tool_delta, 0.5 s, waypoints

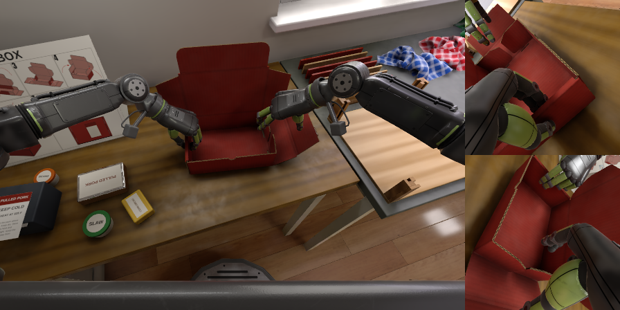R 136 500 419, 1 97 24, -100 -1 5, 96, tips 17 -10 124, 22 102 125, 6 99 125, -10 40 66, -21 39 59. L -131 553 388, 0 100 0, -100 0 6, 5, tips 16 -34 124, 23 -57 124, 7 -53 125, -10 -42 56, -22 -42 51. Base. Head 0 57. Camera 1407, 0 84 54, 100 0 0

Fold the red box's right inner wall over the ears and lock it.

R497472498494504501481t498510501i501490500m500495500r500500500l500500500 L500500500500500500495t500487496i500503499m498510495r499500501l500500500 B500500500
